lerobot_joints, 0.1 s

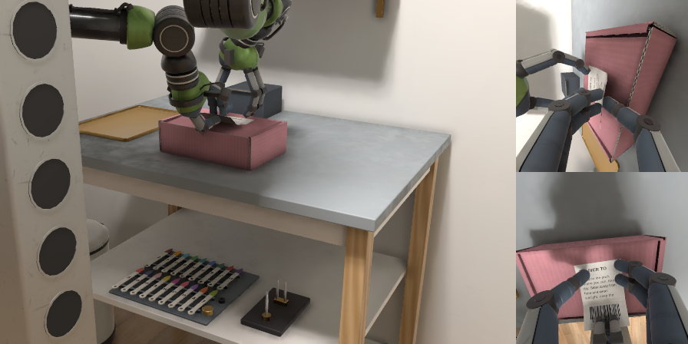R joints -17 8 82 38 -77 103, 508 -26 856, 3 0 -100, -4 -100 0, 34, tips 0 -26 145, 12 25 146, -12 25 146. L joints -53 -9 95 -14 -77 57, 417 -24 859, 83 3 -56, -56 -1 -83, 0, tips 0 8 145, 12 -6 146, -12 -6 146. Torso joints 742. Base. Camera -609 -677 1170, 83 45 -34, 48 -88 2
{"right_j1.pos": -16.7, "right_j2.pos": 8.3, "right_j3.pos": 81.7, "right_j4.pos": 38.0, "right_j5.pos": -76.6, "right_j6.pos": 103.4, "right_grip.pos": 27, "right_thumb_x.pos": 0.0, "right_thumb_y.pos": -26.0, "right_thumb_z.pos": 144.9, "right_index_x.pos": 11.5, "right_index_y.pos": 25.2, "right_index_z.pos": 146.2, "right_middle_x.pos": -11.5, "right_middle_y.pos": 25.3, "right_middle_z.pos": 146.1, "left_j1.pos": -52.9, "left_j2.pos": -9.4, "left_j3.pos": 94.9, "left_j4.pos": -13.6, "left_j5.pos": -76.7, "left_j6.pos": 56.9, "left_grip.pos": 0, "left_thumb_x.pos": 0.0, "left_thumb_y.pos": 8.0, "left_thumb_z.pos": 144.6, "left_index_x.pos": 11.5, "left_index_y.pos": -5.7, "left_index_z.pos": 146.0, "left_middle_x.pos": -11.5, "left_middle_y.pos": -5.6, "left_middle_z.pos": 146.2, "t1.pos": 741.7, "forward.pos": 0.0, "left.pos": 0.0, "turn_left.pos": 0.0}

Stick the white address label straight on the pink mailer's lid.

{"right_j1.pos": -16.7, "right_j2.pos": 8.3, "right_j3.pos": 82.3, "right_j4.pos": 37.9, "right_j5.pos": -77.2, "right_j6.pos": 103.9, "right_grip.pos": 28, "right_thumb_x.pos": 0.0, "right_thumb_y.pos": -26.3, "right_thumb_z.pos": 145.0, "right_index_x.pos": 11.5, "right_index_y.pos": 25.7, "right_index_z.pos": 146.3, "right_middle_x.pos": -11.5, "right_middle_y.pos": 26.1, "right_middle_z.pos": 146.3, "left_j1.pos": -51.9, "left_j2.pos": -9.2, "left_j3.pos": 94.6, "left_j4.pos": -13.2, "left_j5.pos": -76.2, "left_j6.pos": 55.0, "left_grip.pos": 0, "left_thumb_x.pos": 0.0, "left_thumb_y.pos": 0.6, "left_thumb_z.pos": 142.0, "left_index_x.pos": 11.5, "left_index_y.pos": 0.1, "left_index_z.pos": 143.5, "left_middle_x.pos": -11.5, "left_middle_y.pos": 0.1, "left_middle_z.pos": 143.6, "t1.pos": 742.0, "forward.pos": -0.1, "left.pos": 0.0, "turn_left.pos": 0.0}
